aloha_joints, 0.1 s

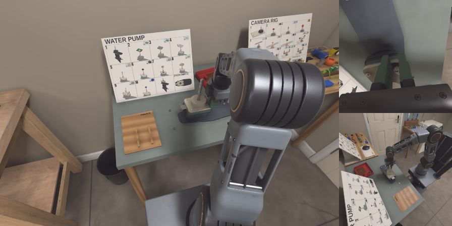R joints 23 13 108 2 59 -109, 443 -157 98, 2 3 -100, -100 9 -2, 15. Torso joints 424. Base. Head -14 49. Camera 15 146 590, 64 -16 -75, -25 -97 0
[0.404, 0.225, 1.880, 0.042, 1.034, -1.907, 0.16, 0.424, 0.000, 0.000, 0.000, -0.249, 0.848]

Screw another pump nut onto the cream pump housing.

[0.393, 0.234, 1.868, 0.038, 1.029, -2.209, 0.00, 0.424, 0.000, 0.000, 0.000, -0.249, 0.848]
